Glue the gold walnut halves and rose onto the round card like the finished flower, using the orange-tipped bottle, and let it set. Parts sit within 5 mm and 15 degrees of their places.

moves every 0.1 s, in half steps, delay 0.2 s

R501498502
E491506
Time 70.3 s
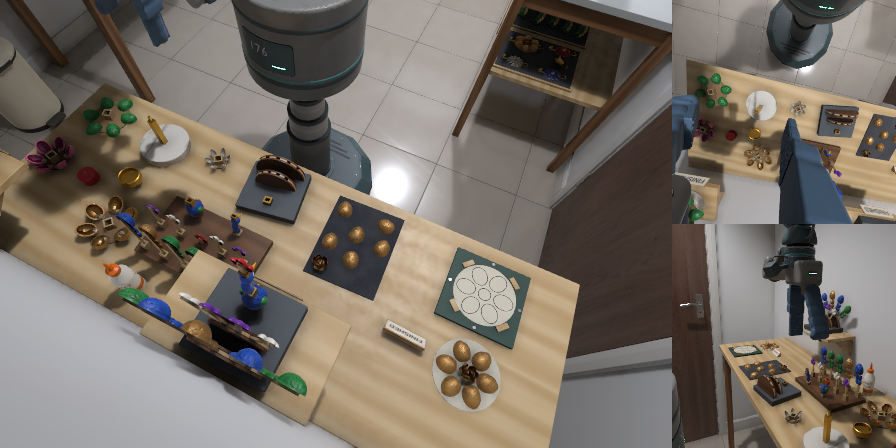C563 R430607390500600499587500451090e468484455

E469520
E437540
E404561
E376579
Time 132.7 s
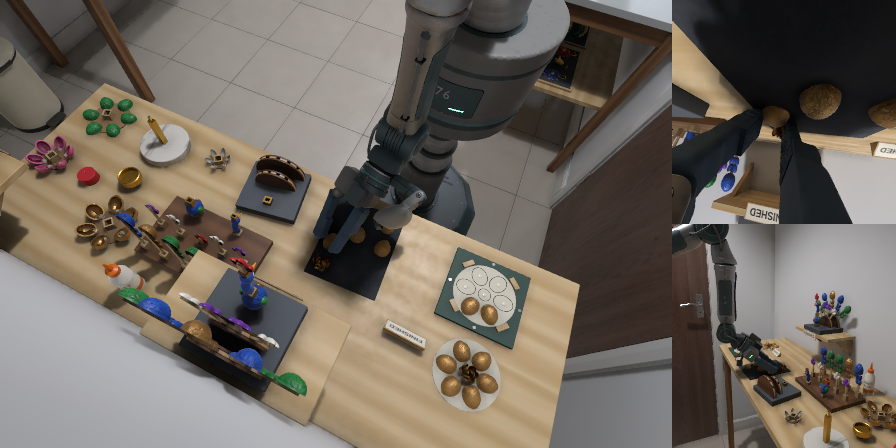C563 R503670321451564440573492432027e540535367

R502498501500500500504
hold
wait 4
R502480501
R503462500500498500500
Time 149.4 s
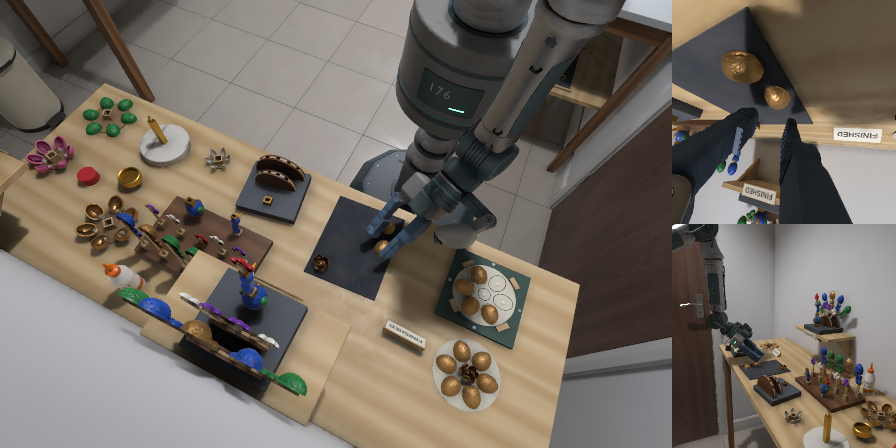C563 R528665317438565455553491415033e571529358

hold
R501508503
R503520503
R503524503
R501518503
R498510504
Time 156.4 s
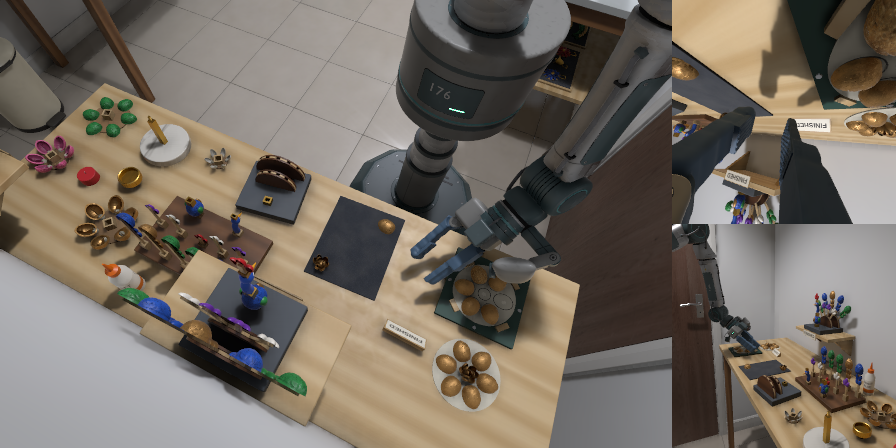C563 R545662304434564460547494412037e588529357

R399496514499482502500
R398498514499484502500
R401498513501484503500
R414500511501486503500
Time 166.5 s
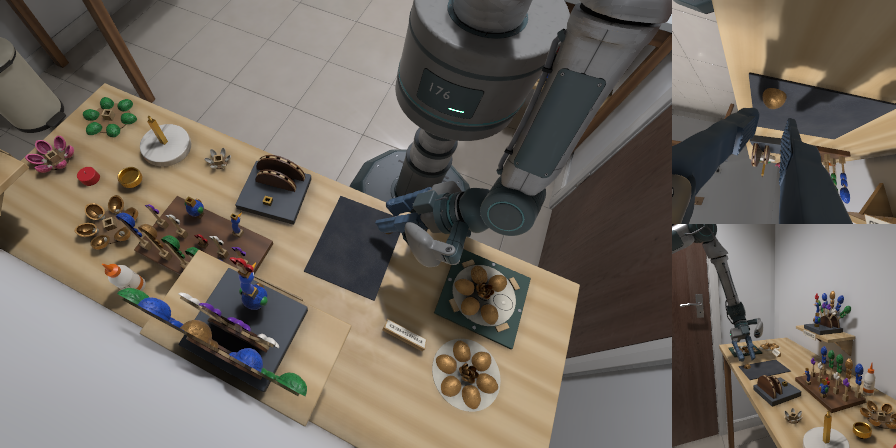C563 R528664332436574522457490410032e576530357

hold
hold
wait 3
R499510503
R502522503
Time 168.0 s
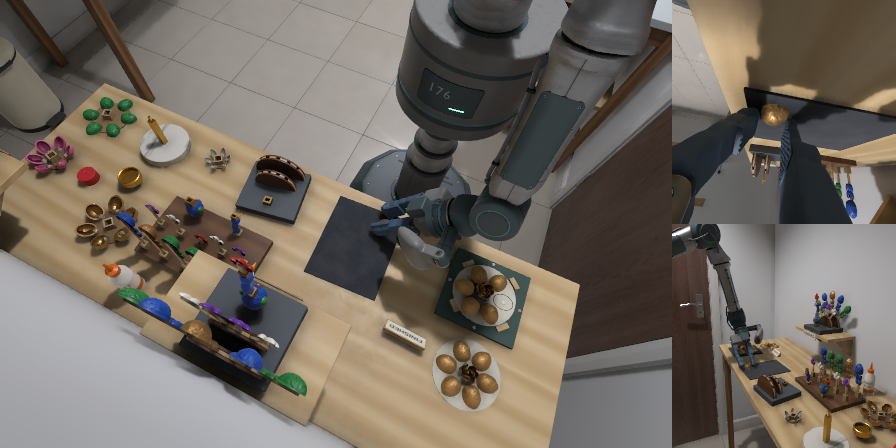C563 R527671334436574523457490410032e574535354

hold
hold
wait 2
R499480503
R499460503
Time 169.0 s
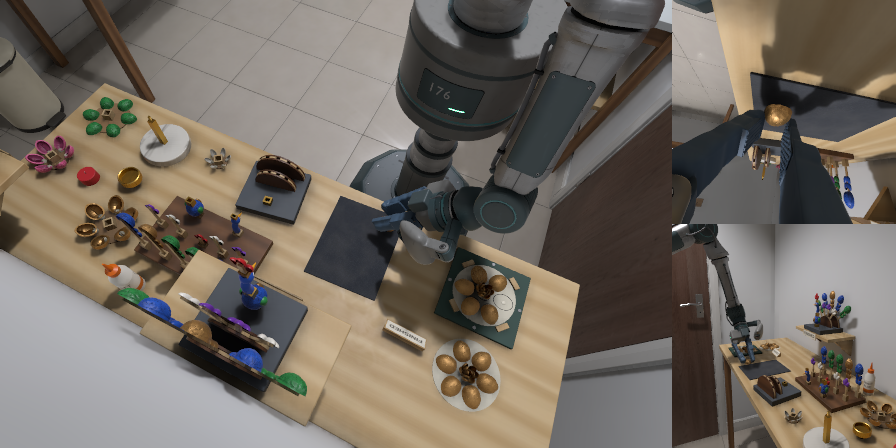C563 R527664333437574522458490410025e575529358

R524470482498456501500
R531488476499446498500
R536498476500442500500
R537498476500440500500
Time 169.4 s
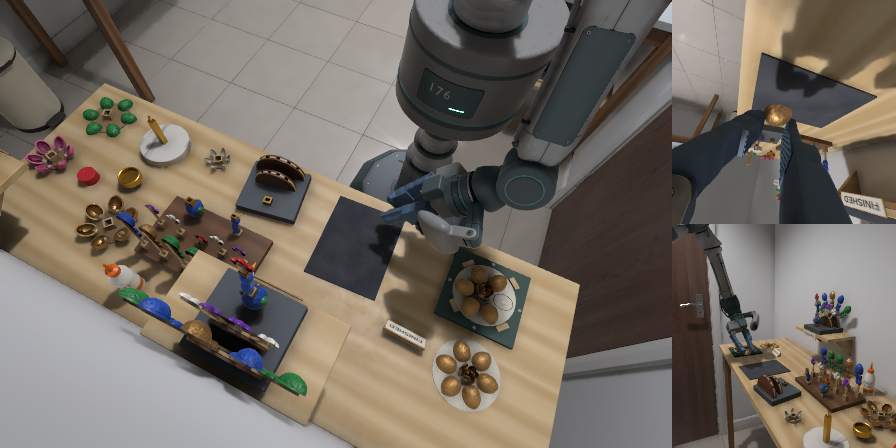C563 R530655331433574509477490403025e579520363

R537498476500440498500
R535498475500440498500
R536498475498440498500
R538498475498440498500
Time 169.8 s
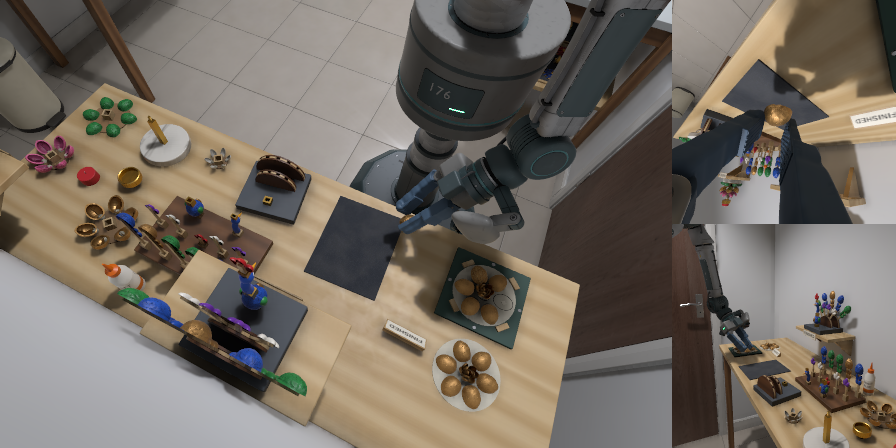C563 R538655325435574480520491402025e582516366

R539498474499440498500
R539498475500440500500
R539498476500440500500
R540498475498440499500
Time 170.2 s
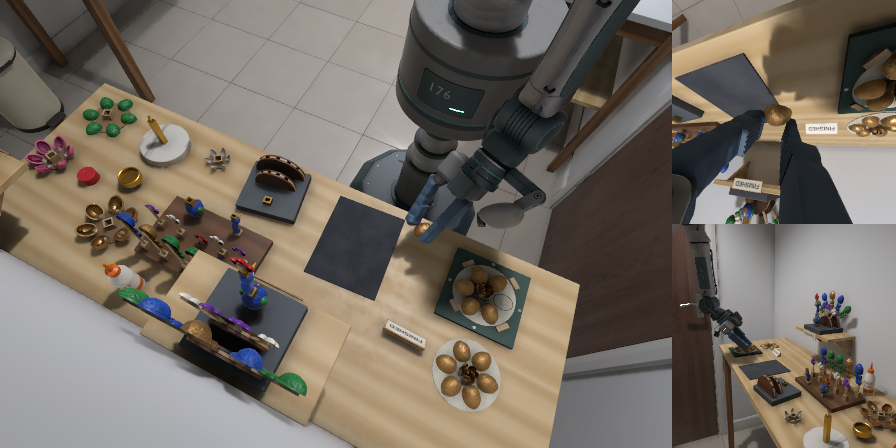C563 R546655319451574454560490420025e580514368

R540496474500440497500
R541498477500440497500
R541496478499438498500
R540496478499438498500
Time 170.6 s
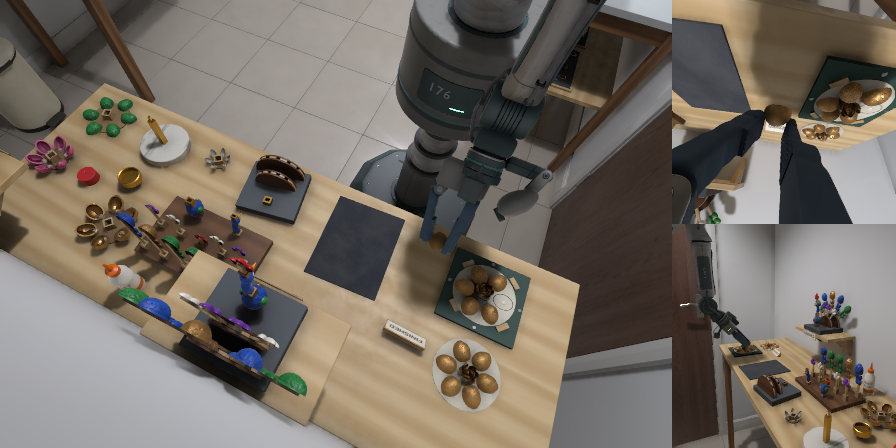C563 R555655314474574438588491453025e575514370

R540496477499440498500
R539498478499440498500
R541498478498440498500
R541498479498440498500
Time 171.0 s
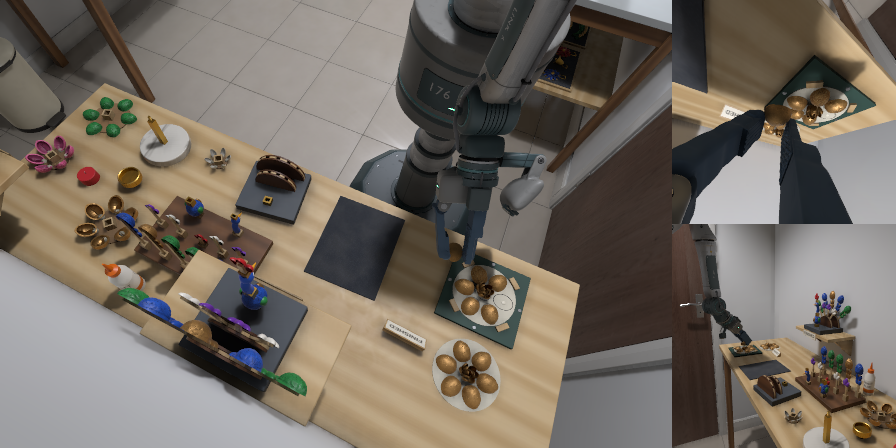C563 R564655309504574433599490495025e567514371

R541496479500440498500
R541496480500438500500
R540496481498438500500
R539496481498440499500
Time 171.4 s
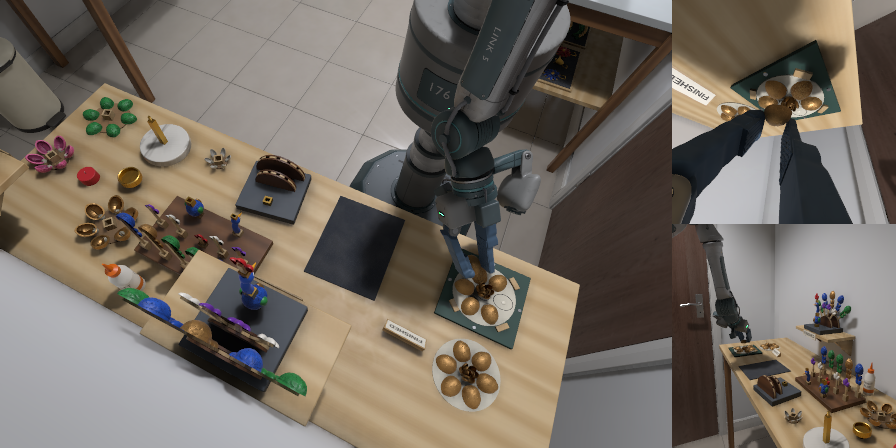C563 R573655304533574441592490538025e562517370

R540498485500440500500
R541498486500440500500
R540498487500440500500
R538502488499444499500
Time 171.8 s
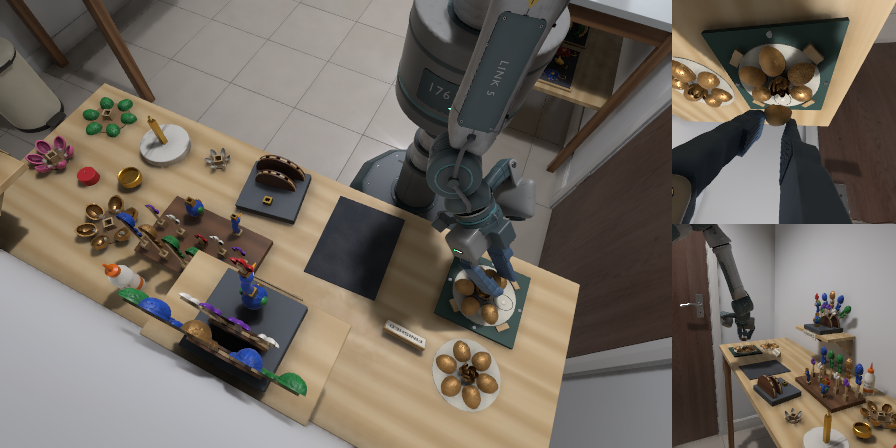C563 R582655300555574461566490574025e561522366

R530518493499456498500
R520532495500468500500
R510536497500484500500
R503532501
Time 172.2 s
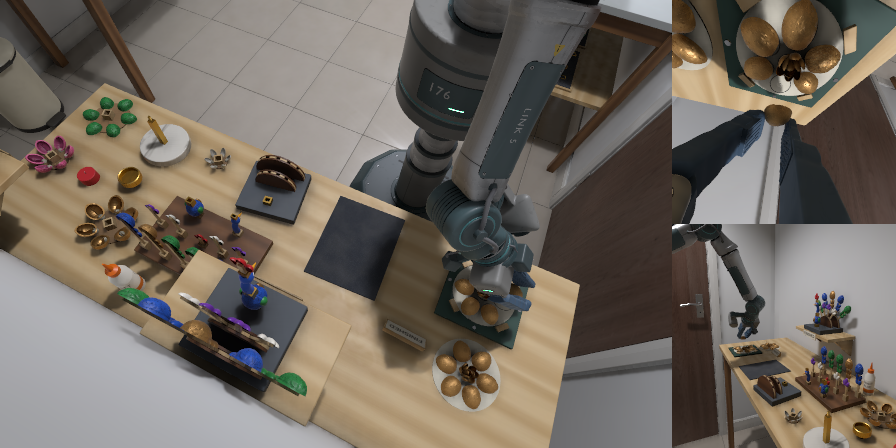C563 R590657297566574485532490594025e563531359

R500518504
hold
hold
hold
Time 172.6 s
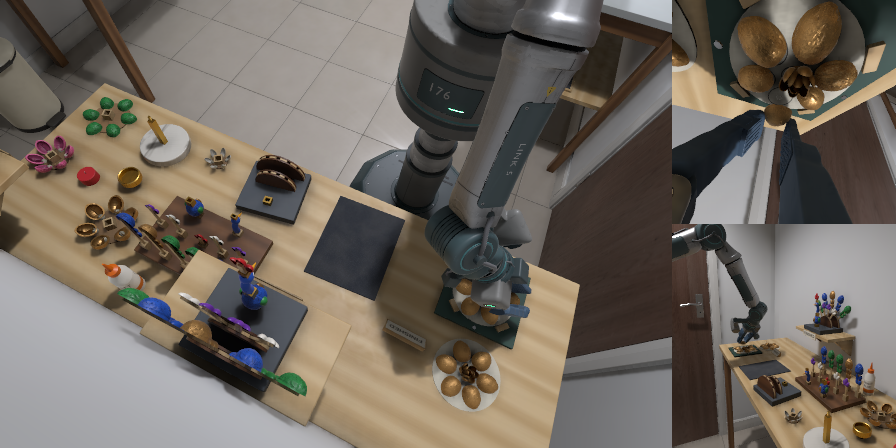C563 R591664297567574490525490596025e563538355

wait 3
R501508502
R501516502500498500500
R501520502
R499516503
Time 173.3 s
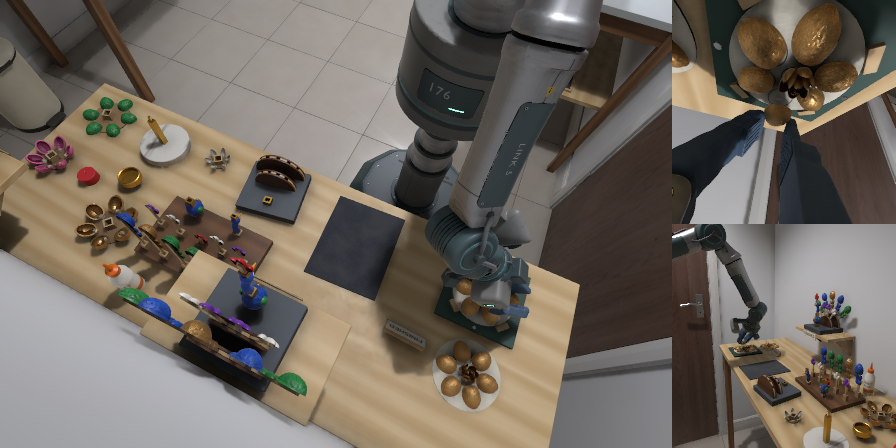C563 R591664297567574490525490596025e563538355

R500512504
R499508503
R499504503
hold
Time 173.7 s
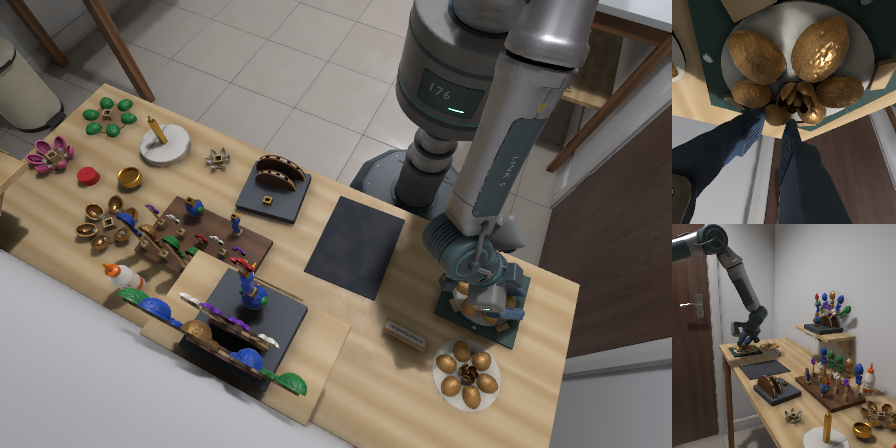C563 R591669297567574491524490596025e563542354

hold
hold
R499498503500500500510
R499498503500500500504
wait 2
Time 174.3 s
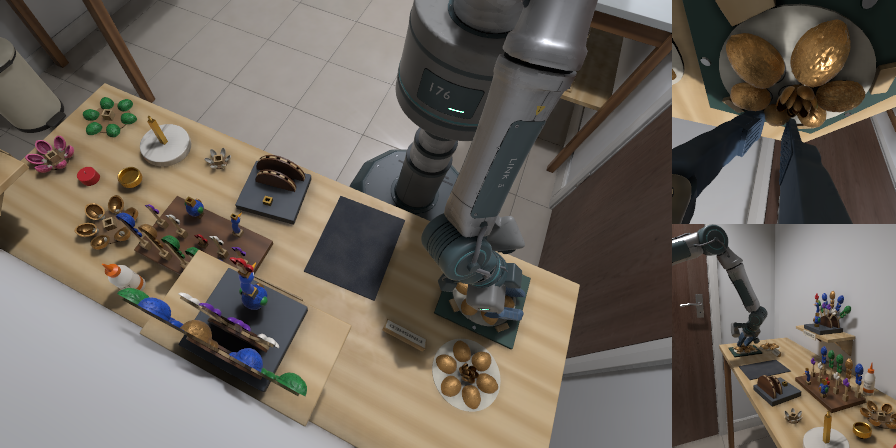C563 R591669297567574491524490596025e563542353

R501496502
R501480502
R500460504500502500507
R498448505500508500500
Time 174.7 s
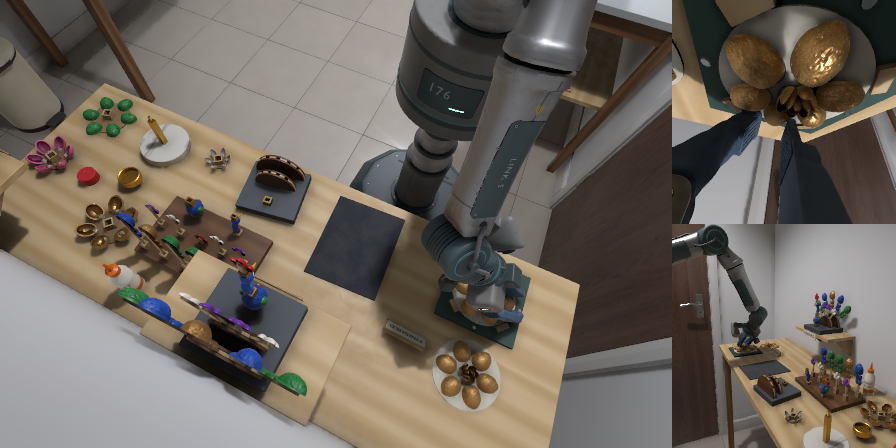C563 R591669297567574491524490596029e563542353

R496450502499516498500
R494466496497532499500
R491486495496550497500
R487496498496560498500
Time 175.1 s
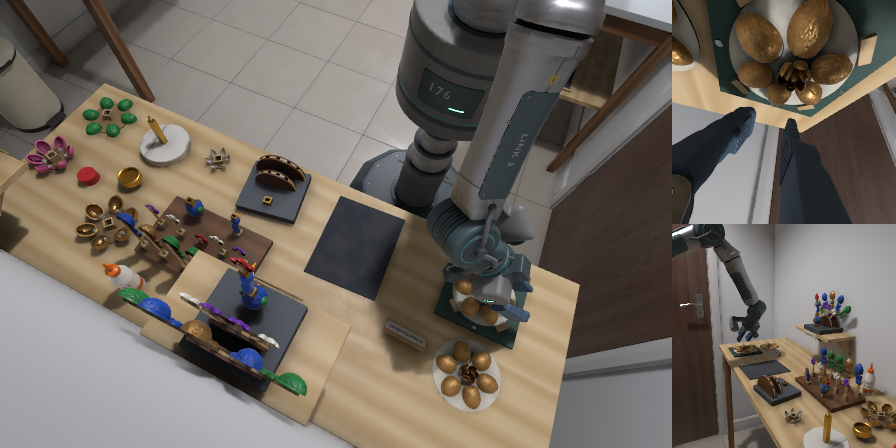C563 R591660297566574487530490595036e563534357

R485498496496562498500
R486498497497562500500
R484498497497562500500
R485498497497562501500
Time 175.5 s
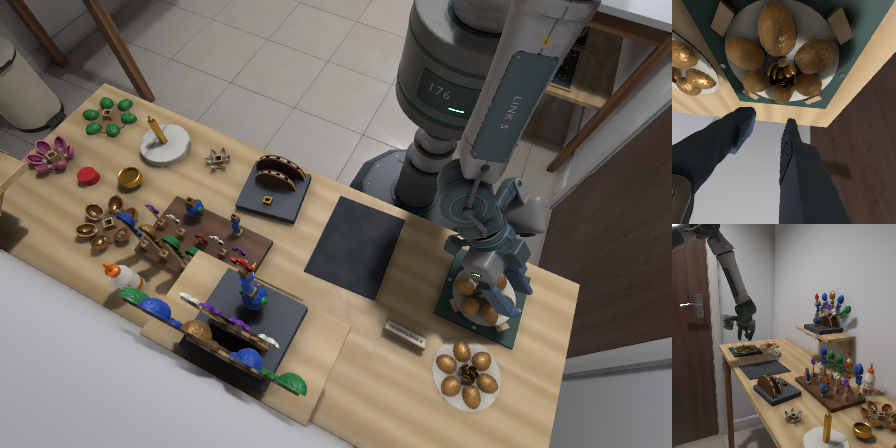C563 R589659295556572459565491575036e564527362

R483498498496562500500
R484498498496562500500
R482496497495564503500
R482496497495564503500
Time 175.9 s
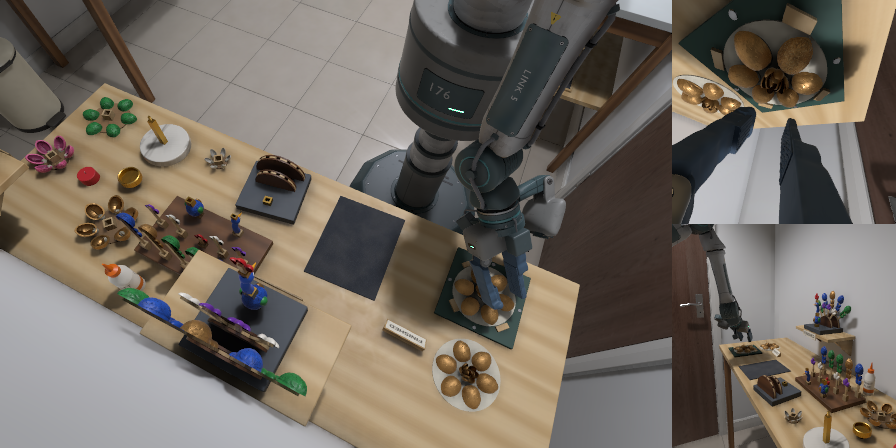C563 R585659294533571437592492539036e570523363

R482498499496562504500
R484498499496562502500
R484496500496564503500
R484496500497564505500
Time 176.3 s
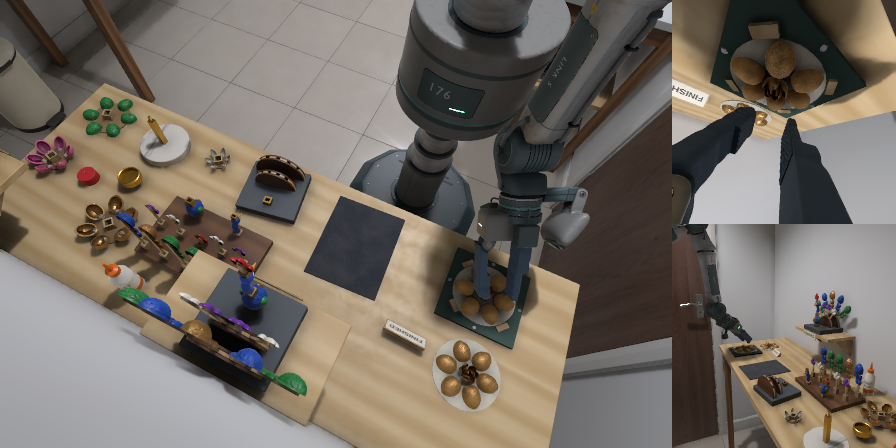C563 R582659294500569428600494495036e583522362

R485496500498562505500
R487498500497558504500
R489502502498552504500
R494508502497540502500
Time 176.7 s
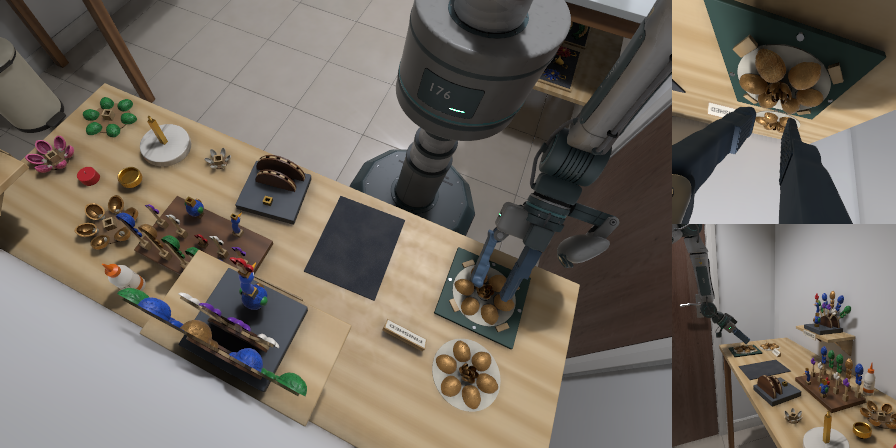C563 R579659294467568435587496451036e597524361

R497512503499528501500
R499508504
R499500502500504500500
hold
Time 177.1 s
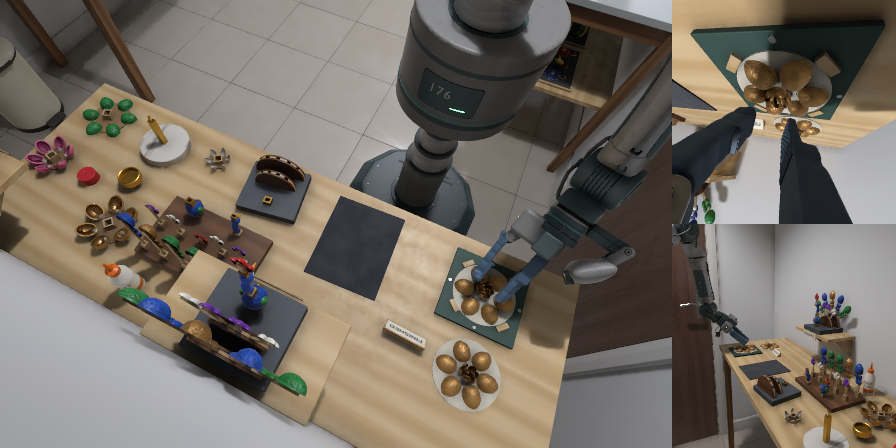C563 R577662294448567447569496428036e605528359

hold
hold
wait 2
R500510503
R500522503
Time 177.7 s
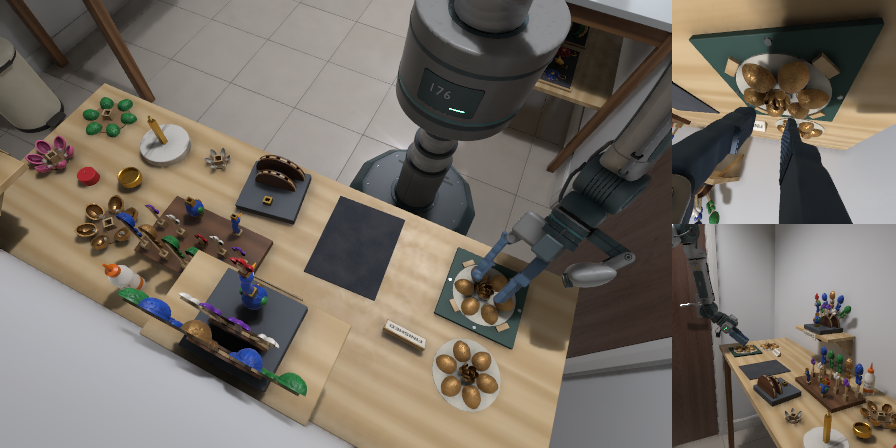C563 R577662294447567448568496427036e606529359

R500524503
R500516503
R500510503
R499504502
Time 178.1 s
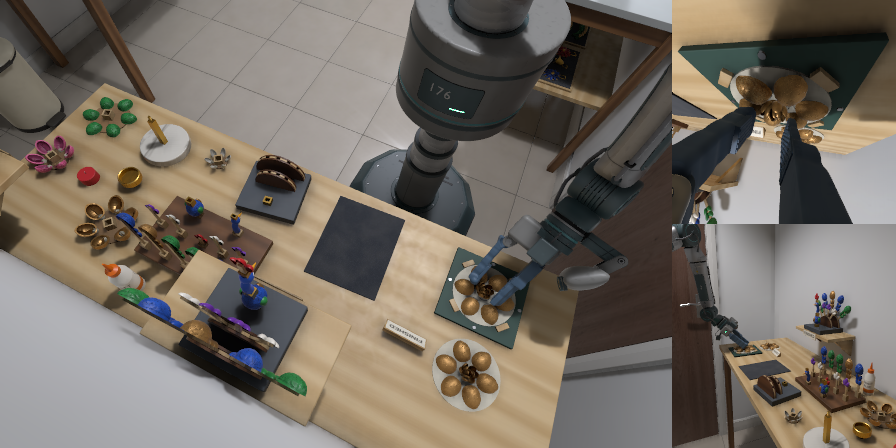C563 R577666294447567448568496427036e606532357

R499500502
hold
R500498503500500500489
hold
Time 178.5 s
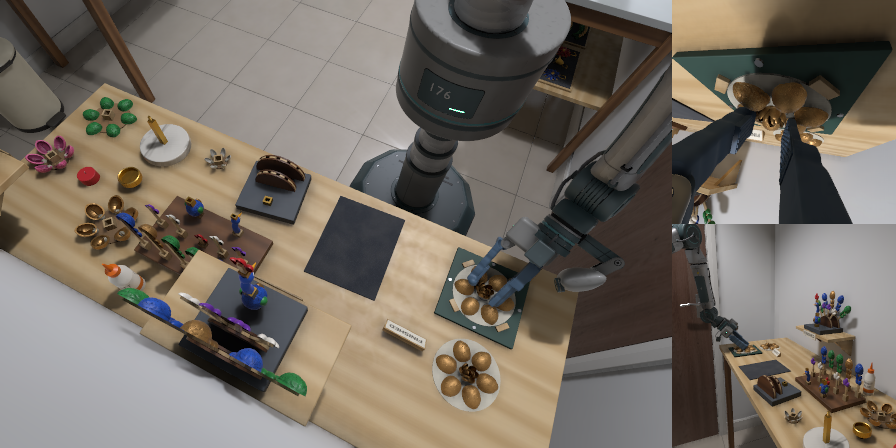C563 R577668294447567448568496427036e606534356

hold
R499496502
hold
R499496502
R500496500
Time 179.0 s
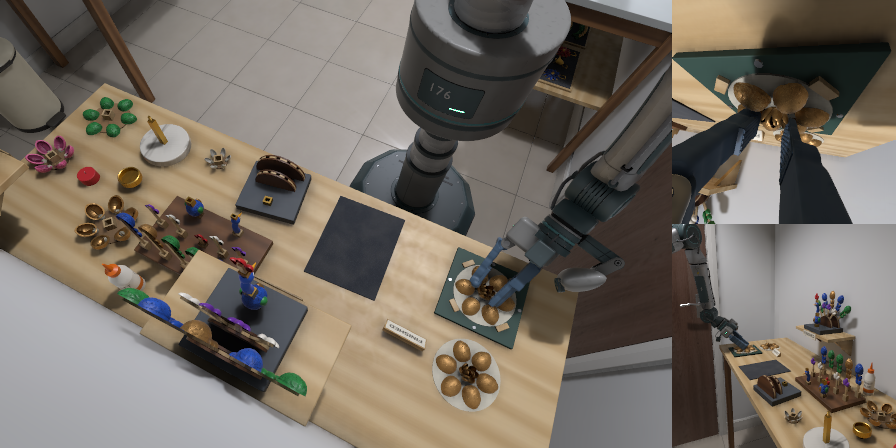C563 R577668294447567448568496427030e606534356

hold
R501496498
hold
R500498500
hold
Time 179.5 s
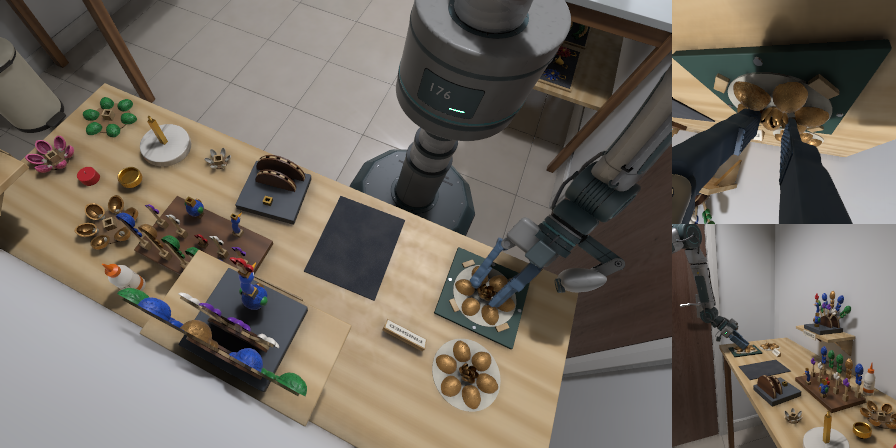C563 R577668294447567448568497426030e606534356

hold
R499498502498500499510
R499498502500500500506
hold
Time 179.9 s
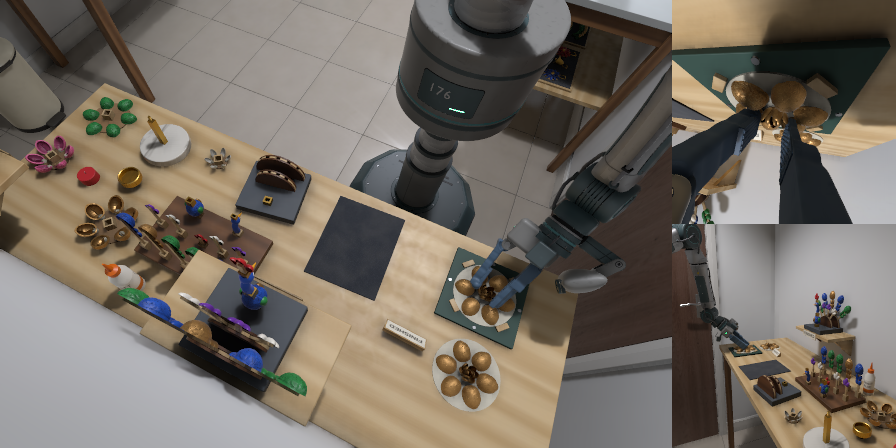C563 R578668294447567448568496427030e606534356

hold
hold
R500494503
R502488501
R502476501
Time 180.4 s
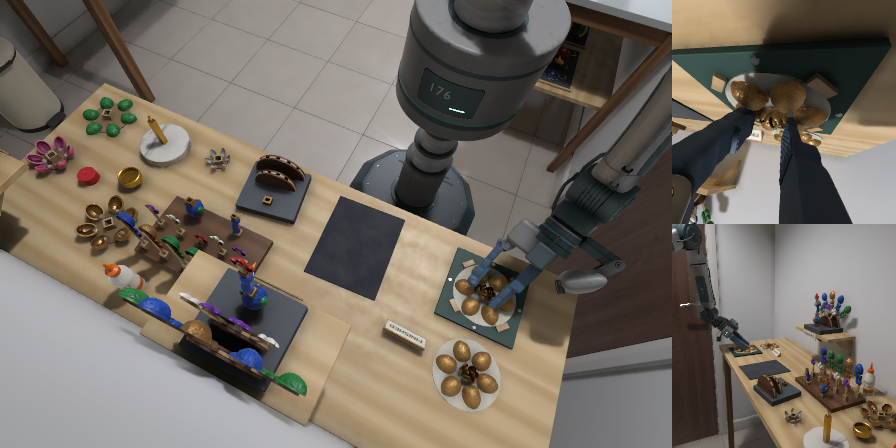C563 R578668293447567448568497427036e606534356

R500464500
R500454503
R501452506498500499524
R506452515499494502500
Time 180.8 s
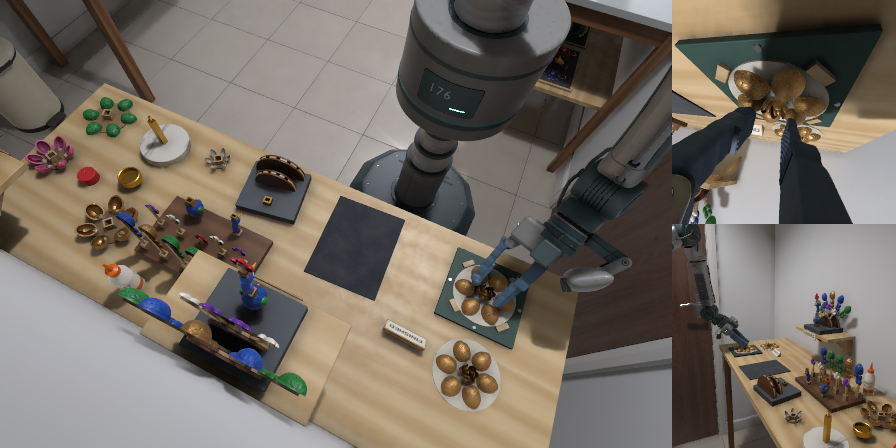C563 R578664293447567448568496427036e606531358

R510456526500486503500
R521462544500478503500
R526470557500470503500
R529474564500466503500
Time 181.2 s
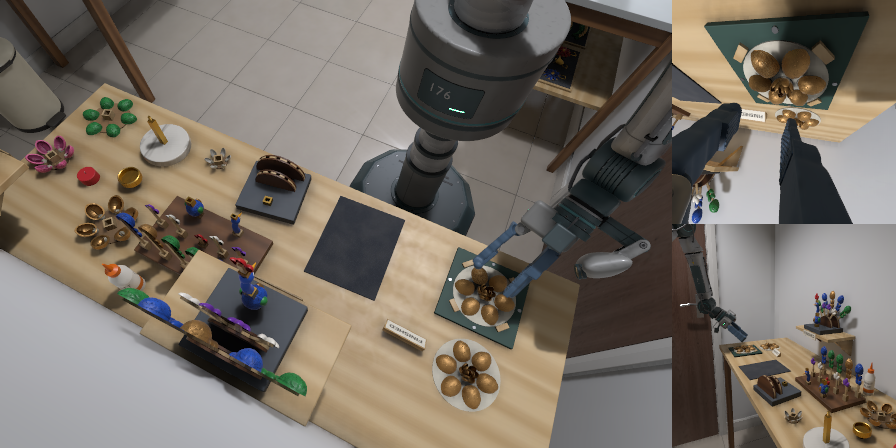C563 R579654296449567445571497430060e606522363

R527476566498466504500
R526478563500468503500
R526480557499472503500
R519482544499478503500
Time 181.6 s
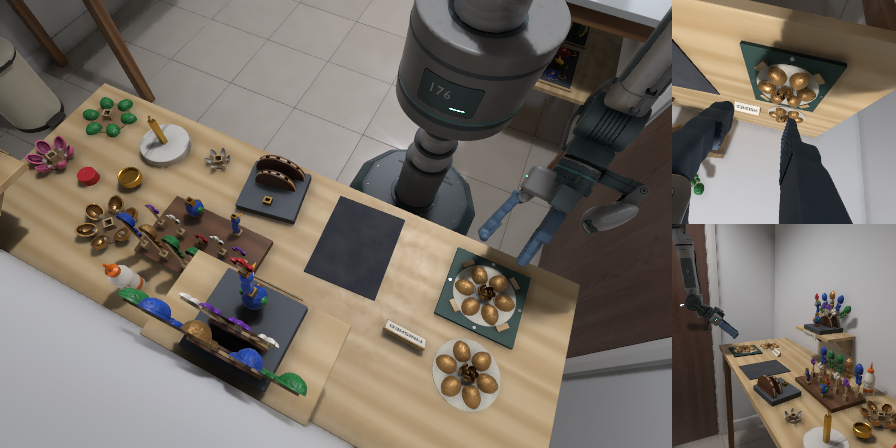C563 R585649309462565434586499449060e606514370

R514488531499484503500
R507492517500492500500
hold
hold
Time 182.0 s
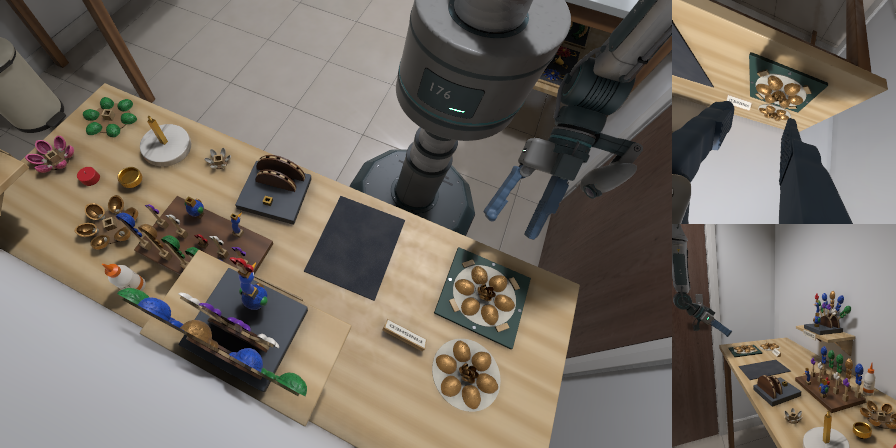C563 R590645318472564428593500464060e606510374

hold
hold
hold
hold
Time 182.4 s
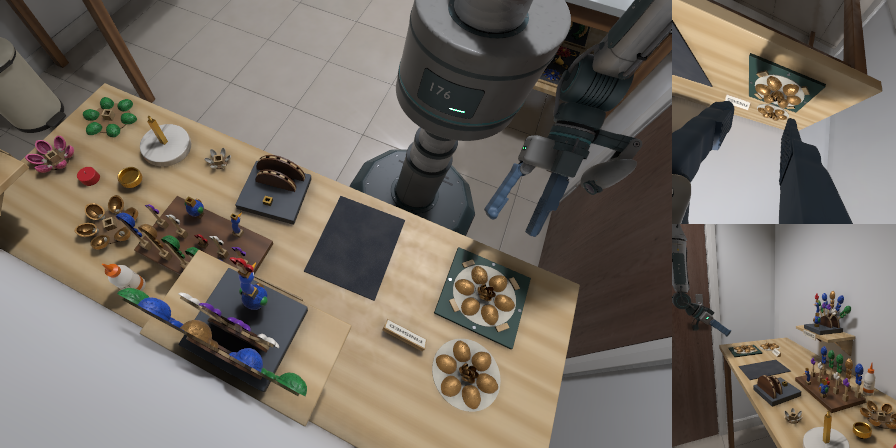C563 R590645319473564428594500465060e605509374

hold
hold
hold
hold
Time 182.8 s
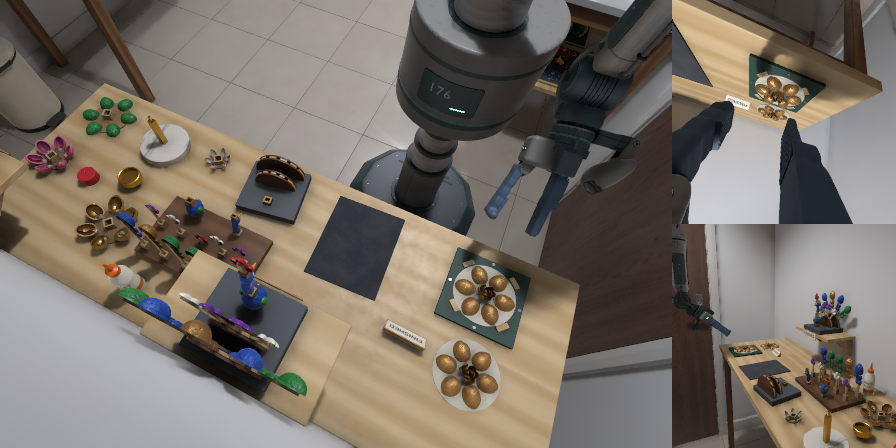C563 R590645319473564428594500465060e605509374

hold
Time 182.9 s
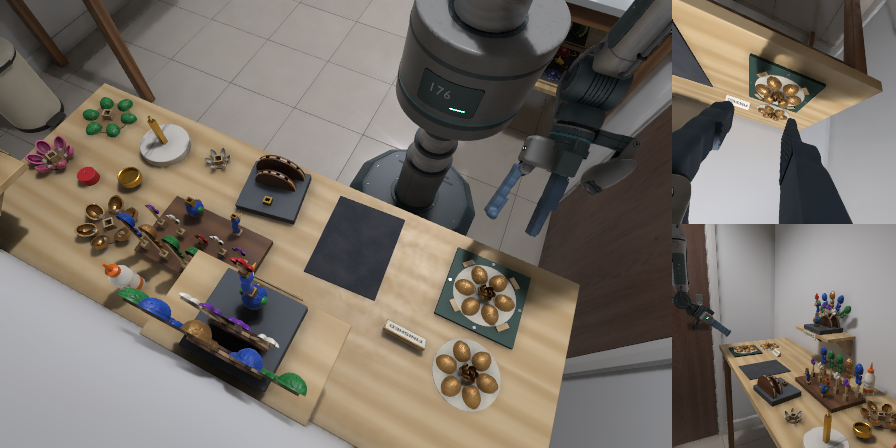C563 R590645319473564428594500465060e605509374

hold
hold
hold
hold
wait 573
done
